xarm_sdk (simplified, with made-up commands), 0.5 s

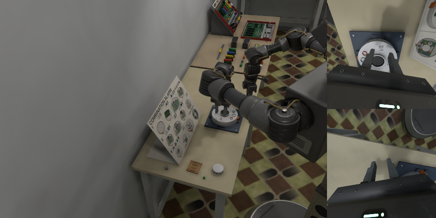R 566 -211 67, 0 -1 -100, -82 58 0, 30. L 561 40 95, 0 0 -100, 95 33 0, 39. Base. Camera -306 984 1227, 64 -41 -65, -60 -79 -9
right.set_servo_cartesian([566.3, -210.8, 66.6, -179.9, -0.3, -125.1])
right.set_gripper_position(233)
left.set_servo_cartesian([560.6, 39.6, 95.5, 179.8, 0.0, 109.0])
left.set_gripper_position(303)
base.move(0.0, 0.0, 0.0)

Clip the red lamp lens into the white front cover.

right.set_servo_cartesian([563.5, -178.7, 43.2, -179.9, -0.2, -125.2])
left.set_servo_cartesian([547.7, 83.7, 97.1, 180.0, -0.1, 151.5])
left.set_gripper_position(276)
base.move(-0.1, 0.0, 0.0)
